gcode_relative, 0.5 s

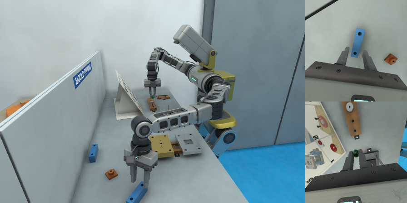R 371 -98 131, 0 -1 -100, -100 0 0, 16. L 516 576 67, 9 13 -99, 78 -62 -1, 42. Base. Camera 524 1054 568, -12 -92 -38, -99 14 -3

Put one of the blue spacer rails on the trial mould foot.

T1 G91 G1 X-36.6 Y96.8 Z16.0 A0.0 B0.0 C0.0 S0.0
